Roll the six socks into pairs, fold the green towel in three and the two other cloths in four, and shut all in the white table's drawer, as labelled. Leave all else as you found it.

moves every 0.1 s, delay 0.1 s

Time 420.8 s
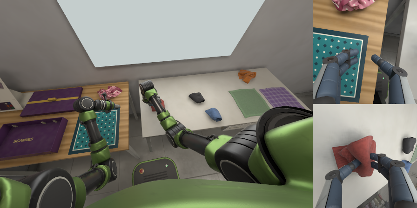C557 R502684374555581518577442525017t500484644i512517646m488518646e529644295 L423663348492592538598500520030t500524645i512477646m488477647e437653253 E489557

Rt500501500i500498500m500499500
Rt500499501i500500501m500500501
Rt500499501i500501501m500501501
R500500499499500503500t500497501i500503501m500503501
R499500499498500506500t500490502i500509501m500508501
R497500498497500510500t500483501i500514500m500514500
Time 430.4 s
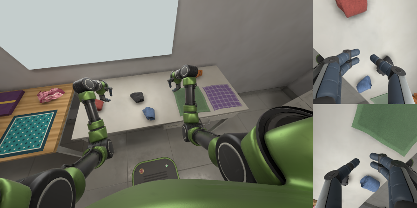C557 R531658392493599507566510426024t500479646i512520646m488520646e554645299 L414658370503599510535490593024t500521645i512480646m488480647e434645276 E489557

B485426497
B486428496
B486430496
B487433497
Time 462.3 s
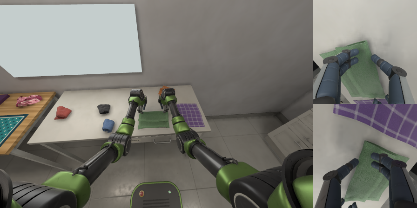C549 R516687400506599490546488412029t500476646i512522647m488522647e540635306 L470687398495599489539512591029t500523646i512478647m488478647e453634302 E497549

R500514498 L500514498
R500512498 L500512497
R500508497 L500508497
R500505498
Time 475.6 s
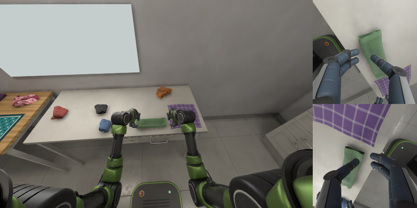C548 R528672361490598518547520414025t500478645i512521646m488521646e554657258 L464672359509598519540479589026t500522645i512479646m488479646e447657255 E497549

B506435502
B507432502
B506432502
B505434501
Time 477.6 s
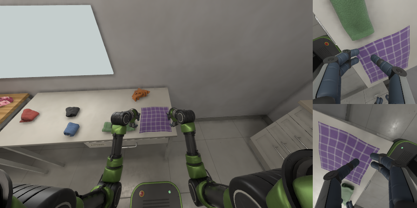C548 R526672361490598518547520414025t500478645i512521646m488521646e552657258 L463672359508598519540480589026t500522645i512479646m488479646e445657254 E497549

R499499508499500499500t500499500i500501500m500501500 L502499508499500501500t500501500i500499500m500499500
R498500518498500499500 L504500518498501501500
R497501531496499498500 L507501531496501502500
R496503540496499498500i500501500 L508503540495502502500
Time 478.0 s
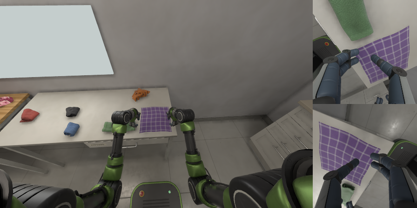C548 R526672363491598517547519414026t500478645i512521646m488521646e552657262 L463672361508598518540481589027t500523645i512478646m488478646e445656258 E497549

R495504544495499497500 L509504545495502502500
R495505545495499497500 L509505546495502502500
R495507544495499497500 L509507545495501503500
R495508544496500497500 L509508544495501503500
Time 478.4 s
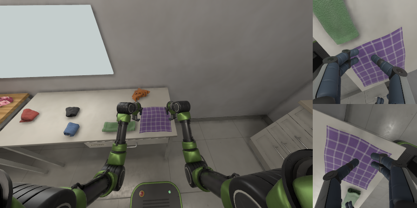C549 R525674378494599510549511414027t500477645i512522646m488522646e549651280 L466674377505599511543488590028t500523645i512478646m488478646e448651276 E497549

R495510544496500497500 L508510544496501503500
R495512544496500497500 L508512544496501502500
R495515543496500498500 L507515543496501502500
R495518542496500498500 L506517542496500502500
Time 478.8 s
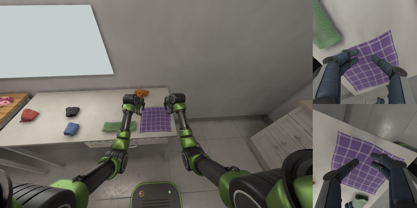C549 R523678393498600504550505413027t500477645i512522646m488522646e546644295 L469678391502600504544495590028t500523645i512478646m488478646e450643292 E497549

R495522539497500498500 L505522539497500502500
R496525535497500498500 L505525536497500502500
R497523527 L504523528
R498517519499500499500 L503517519499500501500
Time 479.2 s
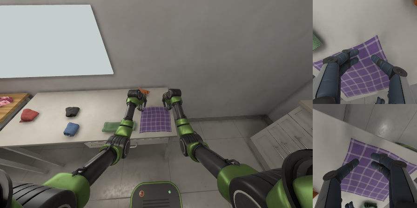C549 R522685405500600500550500413027t500477645i512522646m488522646e545637304 L471685403500600500544500590028t500523645i512478646m488478646e452635301 E497549

R499510510 L501510510
L501504503
hold
hold
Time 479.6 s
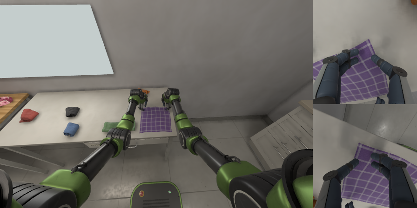C549 R521689410501600498550498413027t500477645i512522646m488522646e544632310 L471689408499600498544502590028t500523645i512478646m488478646e453629307 E497549

hold
hold
R500501500 L500501499
R500503500 L500503499
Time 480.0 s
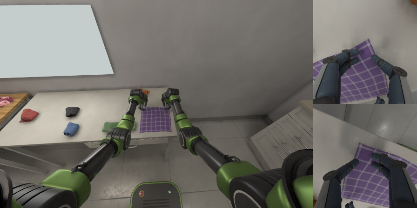C549 R521690410501600499550498413027t500477645i512522646m488522646e544632310 L472689408499600499544501590028t500523645i512478646m488478646e453629307 E497549

R500505500 L500506499
R500507500 L500507498
R500509500 L500509498
R500509500 L501509498
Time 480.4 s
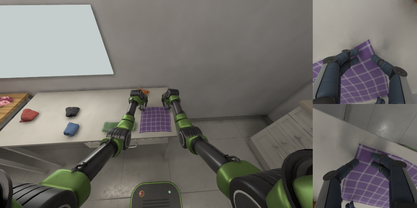C549 R521692411501600498550498413027t500477645i512522646m488522646e544632310 L472692408499600499544501590028t500523645i512478646m488478646e453629307 E497549

R500507500 L501507499
R500505499 L500505499
L500502499
Rt500499501
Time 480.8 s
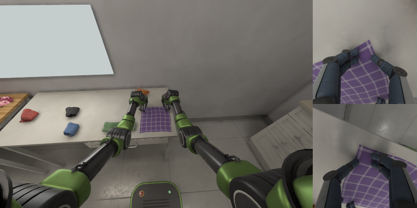C549 R521694411501600499550499413027t500478645i512522646m488522646e544631311 L472694409499600499544501590028t500523645i512478646m488478646e453629308 E497549

Lt500500501
hold
Rt500498501 Lt500499500i500502500m500502500
Lt500495499i500505499m500505499
Rt500504500i500495500m500496500 Lt500492497i500507498m500508498
Lt500490497i500508498m500508498
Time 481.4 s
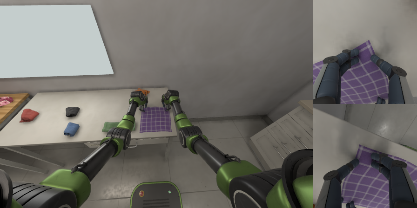C549 R521694411500600499550499413027t500478645i512522646m488522646e544631311 L472694409499600499544501590025t500522645i512479646m488480646e453629308 E497549

Rt500505500m500496500 Lt500492497i500507498m500507498
Rt500505500i500495500m500496500 Lt500494498i500505499m500505499
Rt500504500i500495500m500496500 Lt500496499i500504499m500504499
Rt500504500m500496500 Lt500497500i500503500m500503500
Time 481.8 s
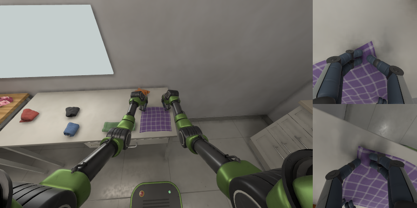C549 R521694411500600499550499413016t500483645i512517646m488517646e544631311 L472695409499600499544501590006t500511642i512488644m488488644e453629308 E497549

Rt500504500i500495500m500496500 Li500503500m500503500
Rt500504500i500495500m500496500 Lt500504504i500499503m500499503
Rt500504500m500496500 Lt500503504i500499503m500500503
Rt500504500i500495500m500496500 Lt500502503i500500502m500501502
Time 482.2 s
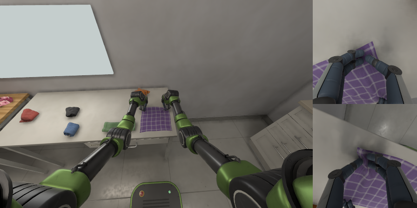C549 R521694411501600499550499413008t500487645i512512646m488513646e544631311 L472694409499600499544501590003t500510642i512490644m488491645e453629308 E497549

Rt500504500i500495500m500495500 Lt500498501i500503501m500504501
Rt500504500m500495500 Lt500497501i500504501m500505500
R500499499t500504500i500495500m500495500 L500499499t500496500i500504500m500505500
Rt500502500i500495500m500494500 Lt500495500i500505500m500506500
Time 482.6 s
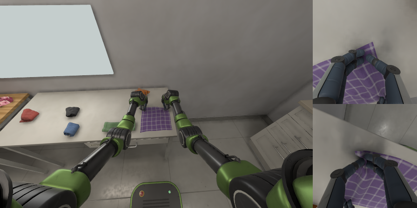C549 R521694411501600499550499413000t500491646i512508647m488509647e544631311 L472694409499600499544501590000t500510645i512492647m488494647e453629308 E497549

R500500499t500500499i500494500 Lt500495500i500506500m500505500
Rt500500499i500493499m500492499 Lt500495500m500504500
Rt500504498i500497498m500496498 Lt500495500i500505500
Rt500508498i500497498m500496498 Lt500496498i500504498m500505498
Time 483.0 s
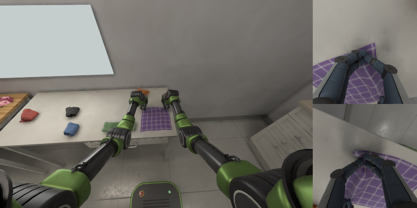C549 R521694411501600499550499413000t500489646i512505648m488506648e543631311 L472694409499600499544501590000t500506646i512496647m488497648e453629308 E497549

Rt500512496i500494496m500493496 Lt500491496i500507497m500509497
Rt500514494i500491495m500490495 Lt500487494i500511495m500511495
Lt500487494m500511495
Ri500491496 Lt500488494
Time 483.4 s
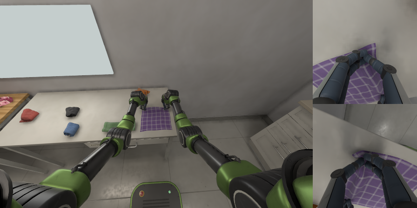C549 R521694411501600499550499413000t500490646i512505647m488506647e543631311 L472694409499600499544501590000t500505646i512498647m488498648e453629308 E497549

L500500499
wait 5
L500499499
L500496499
L500493499
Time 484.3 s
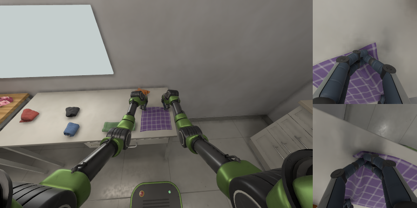C549 R521694411501600499550499413000t500491646i512505646m488505647e543631311 L472694409499600499544501590000t500504645i512498647m488499647e453629308 E497549

L500493499
hold
hold
hold
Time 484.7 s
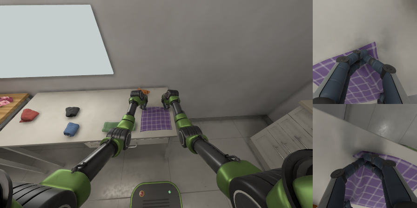C549 R521694411501600499550499413000t500491646i512505646m488505647e543631311 L472692409499600499544501590000t500504645i512498647m488499647e453629307 E497549

Lt500501500i500498499m500497499
hold
Lt500504500i500495500m500495500
L501498499t500511500i500489500m500489500
L502498498t500516500i500483500m500483500
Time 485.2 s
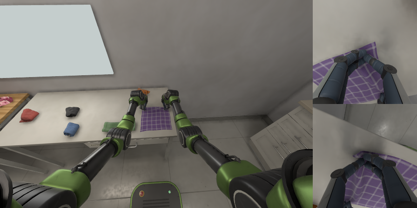C549 R521694411501600499550499413000t500491646i512505646m488505647e543631311 L472692409499600499544501590000t500506645i512495647m488495647e453629307 E497549

L503498498499500501500t500517500i500483500m500483500
L503499498t500511500
L503499498
L502499498499500500500
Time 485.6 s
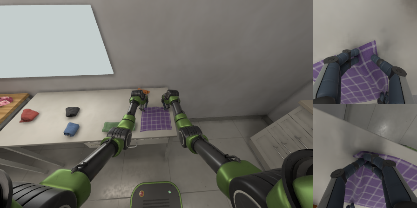C549 R521694411501600499550499413000t500491646i512505646m488505647e543631311 L473692408499600498544502590029t500524646i512478647m488478647e454629308 E497549

L502499498
L502499499499500500500
L503499499
hold
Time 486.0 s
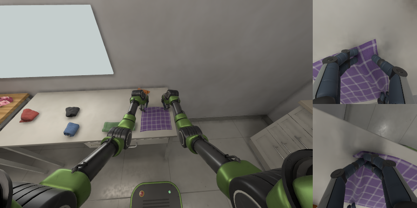C549 R521694411501600499550499413000t500491646i512505646m488505647e544631311 L473692408499600497544503589031t500525646i512476647m488476647e454628308 E497549

hold
hold
L500502498
L500504498
L500507498
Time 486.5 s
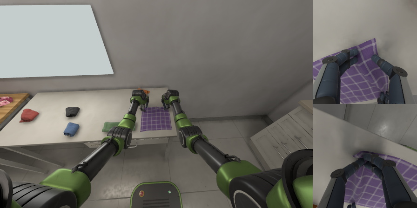C549 R521694411501600499550499413000t500491646i512505646m488505647e543631311 L474692408498600497544504590031t500525646i512476647m488476647e454628308 E497549

L500507499
hold
hold
hold
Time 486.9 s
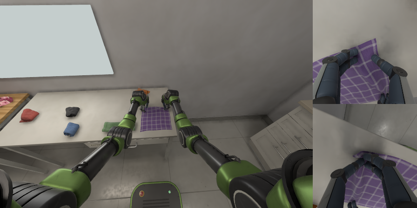C549 R521694411501600499550499413000t500491646i512505646m488505647e543631311 L474694408499600497544503590030t500524645i512476647m488476647e454628309 E497549

hold
Lt500502501
Lt500496501i500505500m500506500
hold
L499503498499500501500t500495500i500505500m500506500
Lt500494500i500505500m500506500
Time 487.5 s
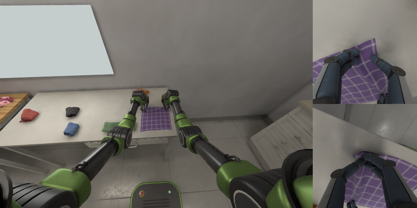C549 R521694411501600499550499413000t500491646i512505646m488505647e543631311 L474694409499600498544503590023t500521646i512480647m488481647e454628309 E497549

L499503497t500494500i500505500m500506500
Li500505500m500506500
Lt500495500i500506500m500506500
Lt500495500i500505500m500506500
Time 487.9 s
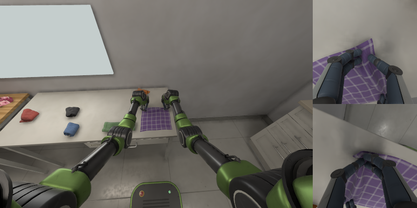C549 R521694411501600499550499413000t500491646i512505646m488505647e543631311 L474694409498600497544503590011t500515646i512486647m488488647e454628309 E497549

Lt500495500i500506500m500506500
Lt500495500i500506500m500507499
Lt500495500i500506500m500507499
Lt500495500i500506500m500507499
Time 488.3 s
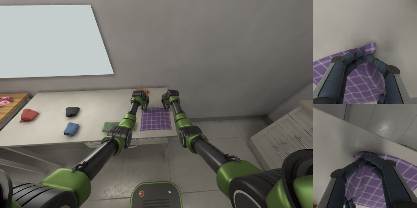C549 R521694411501600499550499413000t500491646i512505646m488505647e543631311 L474694409498600497544503589000t500510646i512493647m488494647e454628309 E497549

Lt500495500i500506500m500506500
Lt500499500m500502500
Lt500495498i500505498m500504498
Lt500490496i500508496m500507496
Lt500489496i500508496m500508497
Lm500507497
hold
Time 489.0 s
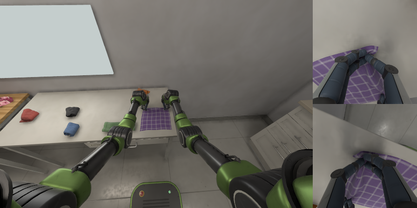C549 R521694411501600499550499413000t500491646i512505647m488505647e543631311 L474694409498600497544503589000t500509646i512495648m488498647e454628309 E497549

hold
hold
R500497499t500514494i500490496m500490496 L498499497t500486494i500511495m500510496
R500494499m500490495 L498495497t500485493i500512495m500511495
R500489499t500515493i500490495 L499489497i500512494
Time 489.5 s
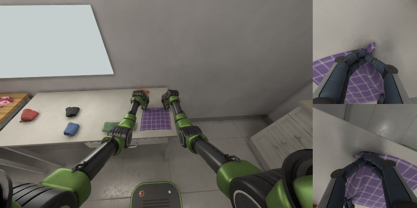C549 R521694411501600499550499413000t500491646i512505647m488505647e543631311 L474694408498600497545504589000t500508646i512495648m488498647e454628309 E497549

R500485499501500500500 L499483498
R501482498 L500480498501500499500
R501481496501500501500 L499479498502500499500
R501480496501500501500 L499479499503500499500
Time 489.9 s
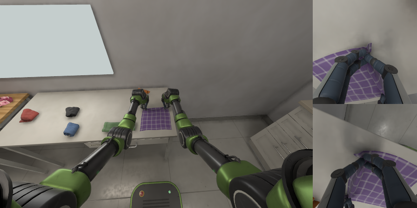C549 R521690411501600499550499413000t500491646i512505647m488505647e544631310 L474690408498600497544504589000t500508646i512495647m488501646e454629308 E497549

R500480496502500501500 L498481499503500499500
R500483496 L498484499
R500487497 L498488498502500499500
hold
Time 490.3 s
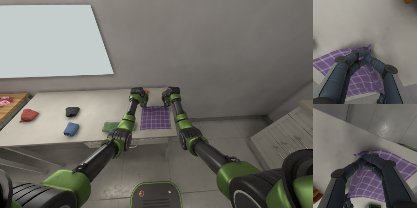C549 R521684410500600501550501413000t500491646i512505647m488505647e544633308 L474684408500600500544500590000t500508646i512495647m488501646e454630306 E497549

hold
hold
hold
hold
hold
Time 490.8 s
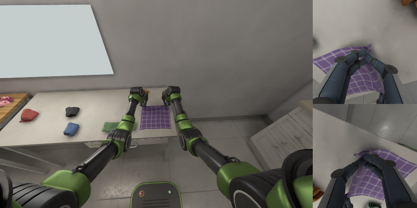C549 R521682410500600501550501413000t500491646i512505647m488505647e544633308 L473682408500600501544499590000t500508646i512495647m488501646e453631305 E497549

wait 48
R500491498501500501500 L499491499501500499500
R500482498502499501500 L499482499502501499500
R500470498503498502500 L498470498503502499500
R499463497503498502500 L498464497503502499500
R499459497503498502500 L497459496503502498500
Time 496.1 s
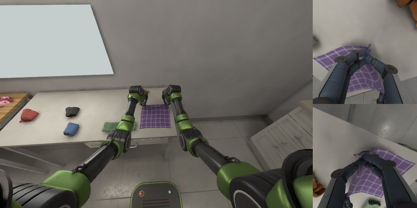C549 R521678410498600503551503414000t500491646i512505647m488505647e544634308 L473677408501600503545497589000t500508646i512495647m488501646e453632305 E497549

R499458496503499502500 L498458496503501498500
R500457496503499502500 L498457496503501498500
R500457495 L499457496503501498500
R501457494502499501500 L499457495
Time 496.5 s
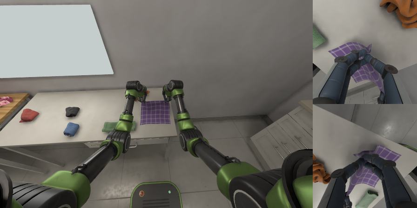C549 R521662409496600507552508415000t500491646i512505647m488505647e545634308 L473662407504600507547492588000t500508646i512495647m488501646e452632305 E497549

R501458493502500501500 L500457493503500499500
R501458492503500502500 L500458492503500499500
R501458492 L500458491503500499500
R501457491503500502500 L500458490502500498500
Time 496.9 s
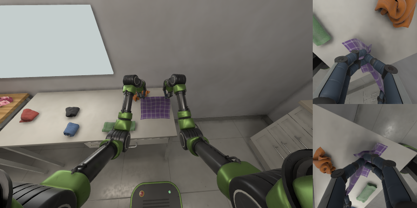C549 R521650407494599509552511415000t500491646i512505647m488505647e545633309 L473650405505599510547489588000t500508646i512495647m488501646e452631305 E497549

R501459490 L499459490502500498500
R500466490502500501500 L499466491
R500475492 L499475493
R500486495 L500486495
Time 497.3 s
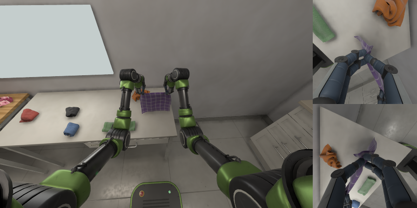C549 R521637405492599512552515416000t500491646i512505647m488505647e545631311 L473637403507599513547485587000t500508646i512495647m488501646e452630307 E497549

L500493497500500500500
hold
hold
hold
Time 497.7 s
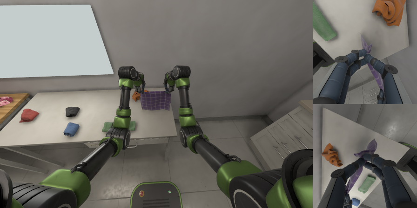C549 R521634404492599513552515416000t500491646i512505647m488505647e544631311 L473633402507599513547485587000t500508646i512495647m488501646e452629308 E497549

hold
hold
hold
hold
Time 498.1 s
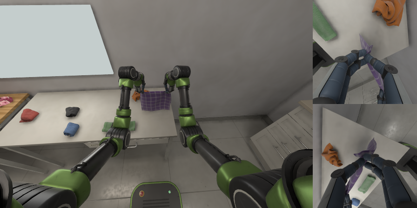C549 R521634404492599513552515416000t500491646i512505647m488505647e544631311 L473633402507599513547485587000t500508646i512495647m488501646e452629308 E497549

hold
hold
hold
hold
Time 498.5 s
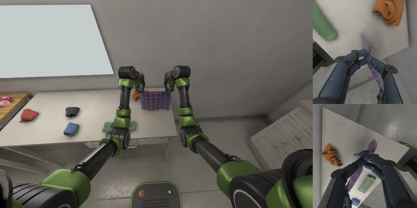C549 R521634404492599513552515416000t500491646i512505647m488505647e544631311 L473633402507599513547485587000t500508646i512495647m488501646e452629308 E497549

R500502495 L500502495
R500505490 L500506490
R501509484 L500510484
R501512480 L500513480
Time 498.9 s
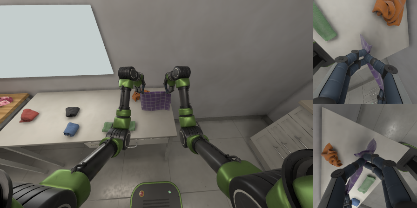C549 R521635403492599513552515416000t500491646i512505647m488505647e545631310 L473634401507599513547485587000t500508646i512495647m488501646e452630307 E497549

R501514478 L500514478
R501515478 L500515478
R501515478 L500516478
R501516478 L501516478
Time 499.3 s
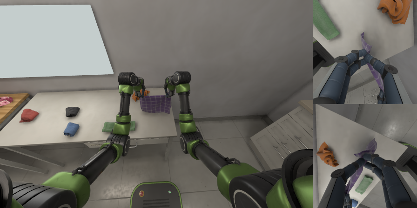C549 R521639396492599513552515416000t500491646i512505647m488505647e545637305 L473639394507599513547485587000t500508646i512495647m488501646e452635301 E497549

R501517478 L501516478
R501517478 L501516478
R501517479 L500517479
R500517479 L500517480
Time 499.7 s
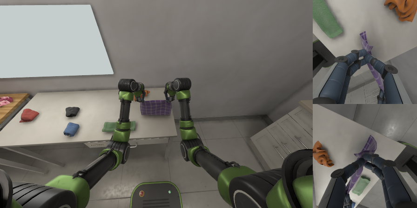C549 R521645389492599513552515416000t500491646i512505647m488505647e546642298 L473644388507599513547485587000t500508646i512495647m488501646e451641294 E497549

R500518480 L500518480
R500518480 L500519480
R501518480 L500518480
R501518480 L500518480
